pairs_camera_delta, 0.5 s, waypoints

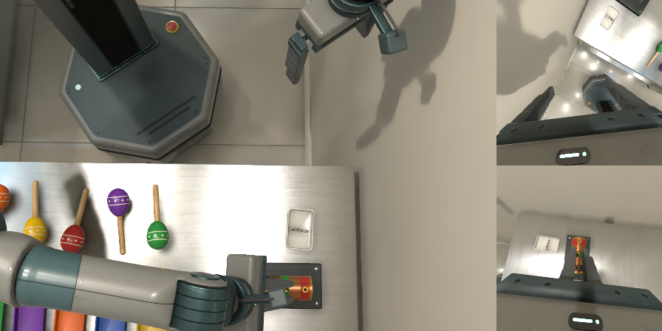R 65 226 817, 50 17 85, -6 98 -16, 16. L 128 -181 724, 0 17 99, -82 56 -10, 128. Camera 963, 0 -17 -99

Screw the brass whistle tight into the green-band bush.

R: position x=+1 y=+2 z=+0 rotation rx=-0.3 ry=-5.4 rz=-32.5 | L: position x=+0 y=+0 z=+0
